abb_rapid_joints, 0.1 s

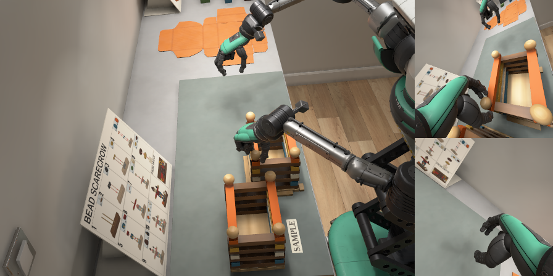R joints 134 65 -122 100 84 -57 37, 582 -313 1023, 0 1 -100, 100 0 0, 44, tips 15 17 124, 24 76 125, 7 77 126, -10 40 66, -21 39 60. L joints 111 48 -96 97 103 -56 -6, 546 93 1011, -1 0 -100, -58 81 1, 37, tips 15 -20 125, 24 -73 126, 6 -72 125, -10 -41 61, -22 -39 55. Torso joints 225. Base. Camera 624 979 1886, 4 -74 -67, -100 3 -10
T_ROB_R: MoveAbsJ [134.4,64.6,-121.9,99.6,83.9,-57.5,37.3], vmax, fine, tool0;
T_ROB_R: g_MoveTo 44.0;
T_ROB_R: Set_thumb [14.7,17.4,124.0];
T_ROB_R: Set_index [24.0,76.3,125.1];
T_ROB_R: Set_middle [6.5,76.6,125.5];
T_ROB_R: Set_ring [-9.6,40.3,66.1];
T_ROB_R: Set_little [-21.3,39.0,59.8];
T_ROB_L: MoveAbsJ [111.5,47.6,-96.2,97.4,103.3,-55.9,-5.9], vmax, fine, tool0;
T_ROB_L: g_MoveTo 37.2;
T_ROB_L: Set_thumb [14.8,-20.3,124.8];
T_ROB_L: Set_index [23.8,-72.6,125.9];
T_ROB_L: Set_middle [6.3,-72.4,125.4];
T_ROB_L: Set_ring [-10.4,-41.2,60.9];
T_ROB_L: Set_little [-21.5,-39.2,55.2];
Set_torso [225.4];
Set_base [0.0,0.0,0.0];

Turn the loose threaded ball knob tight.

T_ROB_R: MoveAbsJ [134.2,64.5,-122.1,99.6,83.7,-57.1,37.4], vmax, fine, tool0;
T_ROB_R: g_MoveTo 43.9;
T_ROB_R: Set_thumb [15.0,17.6,123.9];
T_ROB_R: Set_index [23.9,76.1,124.8];
T_ROB_R: Set_middle [6.5,76.0,124.8];
T_ROB_R: Set_ring [-9.6,40.5,65.9];
T_ROB_R: Set_little [-21.1,38.9,59.3];
T_ROB_L: MoveAbsJ [117.6,47.2,-102.7,105.6,84.2,-55.9,33.6], vmax, fine, tool0;
T_ROB_L: Set_thumb [15.1,-20.6,124.8];
T_ROB_L: Set_index [23.6,-72.8,125.1];
T_ROB_L: Set_middle [6.3,-72.6,125.4];
T_ROB_L: Set_ring [-10.4,-40.2,65.9];
T_ROB_L: Set_little [-21.5,-39.2,57.2];
Set_torso [227.3];
Set_base [-0.1,0.0,0.0];
